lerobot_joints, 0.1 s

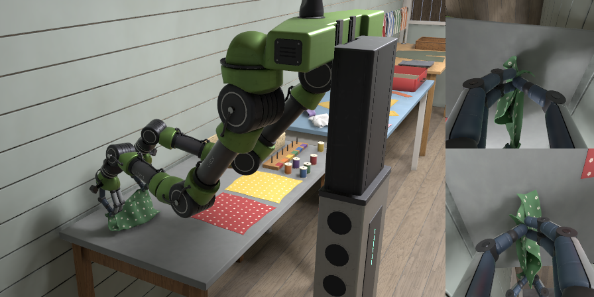R joints -14 31 75 -8 -66 -167, 702 -84 116, 0 0 -100, -100 -3 0, 0, tips 0 3 142, 12 15 145, -12 15 145. L joints -13 30 73 -9 -63 -165, 699 90 90, 0 0 -100, 100 0 0, 0, tips 0 -2 140, 12 -13 144, -12 -12 144. Torso joints 645. Base. Camera -451 1225 897, 49 -80 -35, -85 -52 -1
{"right_j1.pos": -13.7, "right_j2.pos": 30.7, "right_j3.pos": 75.2, "right_j4.pos": -8.3, "right_j5.pos": -66.5, "right_j6.pos": -167.4, "right_grip.pos": 0, "right_thumb_x.pos": 0.0, "right_thumb_y.pos": 2.9, "right_thumb_z.pos": 141.7, "right_index_x.pos": 11.5, "right_index_y.pos": 15.2, "right_index_z.pos": 145.1, "right_middle_x.pos": -11.5, "right_middle_y.pos": 15.2, "right_middle_z.pos": 145.1, "left_j1.pos": -13.5, "left_j2.pos": 29.6, "left_j3.pos": 72.8, "left_j4.pos": -9.5, "left_j5.pos": -63.3, "left_j6.pos": -165.4, "left_grip.pos": 0, "left_thumb_x.pos": 0.0, "left_thumb_y.pos": -2.4, "left_thumb_z.pos": 140.1, "left_index_x.pos": 11.5, "left_index_y.pos": -13.3, "left_index_z.pos": 144.2, "left_middle_x.pos": -11.5, "left_middle_y.pos": -11.6, "left_middle_z.pos": 143.8, "t1.pos": 644.5, "forward.pos": 0.0, "left.pos": 0.0, "turn_left.pos": 0.0}

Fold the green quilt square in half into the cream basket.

{"right_j1.pos": -13.4, "right_j2.pos": 30.6, "right_j3.pos": 76.6, "right_j4.pos": -8.3, "right_j5.pos": -67.8, "right_j6.pos": -167.4, "right_grip.pos": 0, "right_thumb_x.pos": 0.0, "right_thumb_y.pos": 11.4, "right_thumb_z.pos": 136.6, "right_index_x.pos": 11.5, "right_index_y.pos": 6.0, "right_index_z.pos": 141.7, "right_middle_x.pos": -11.5, "right_middle_y.pos": 7.3, "right_middle_z.pos": 142.3, "left_j1.pos": -12.9, "left_j2.pos": 29.8, "left_j3.pos": 76.3, "left_j4.pos": -8.8, "left_j5.pos": -67.0, "left_j6.pos": -166.7, "left_grip.pos": 0, "left_thumb_x.pos": 0.0, "left_thumb_y.pos": -24.3, "left_thumb_z.pos": 123.5, "left_index_x.pos": 11.5, "left_index_y.pos": 6.6, "left_index_z.pos": 134.8, "left_middle_x.pos": -11.5, "left_middle_y.pos": 8.2, "left_middle_z.pos": 134.3, "t1.pos": 644.5, "forward.pos": 0.0, "left.pos": 0.1, "turn_left.pos": 0.0}
